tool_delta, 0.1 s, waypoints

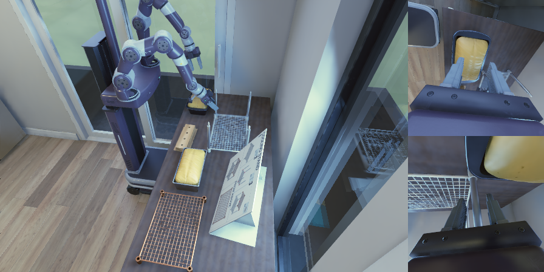R 48 896 1197, 61 79 10, -17 1 98, 43. L -64 757 1423, 27 96 -12, 95 -28 -15, 49. Base. Camera 1851, -2 69 72, 100 2 0

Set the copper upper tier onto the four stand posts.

R501498460500500500497 L498499500500500499500 B500501500
